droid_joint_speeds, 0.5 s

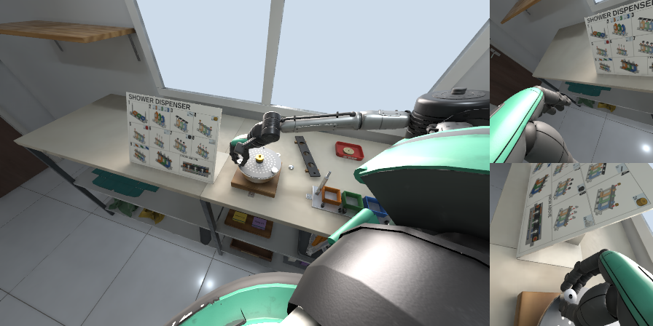R joints 80 77 -97 119 53 -45 43, 453 -261 110, -1 1 -100, 97 24 -1, 12, tips 16 34 124, 25 59 125, 6 64 125, -10 43 56, -22 41 51. L joints 91 66 -54 132 79 -100 60, 380 197 391, 0 0 -100, -100 0 0, 96, tips 15 12 123, 21 -106 124, 4 -106 125, -13 -107 122, -28 -104 102. Torso joints 356. Base. Head -32 45. Camera 82 -43 555, 58 -37 -72, -53 -85 2

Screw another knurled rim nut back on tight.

[-0.15, -0.57, 0.20, -0.09, -0.34, -1.49, 2.00, 1.00, 0.000, 0.000, 0.000, 0.000, 0.000, 0.000, 0.000, 0.000, 0.000, 0.000, 0.000, 0.000, 0.000, 0.000, 0.000, 0.00, -0.01, 0.00, 0.00, 0.00, 0.00, 0.00, 0.00, 0.000, 0.000, 0.000, 0.000, 0.000, 0.000, 0.000, 0.000, 0.000, 0.000, 0.000, 0.000, 0.000, 0.000, 0.000, 0.000, 0.000, 0.000, 0.000, 0.00, 0.00]
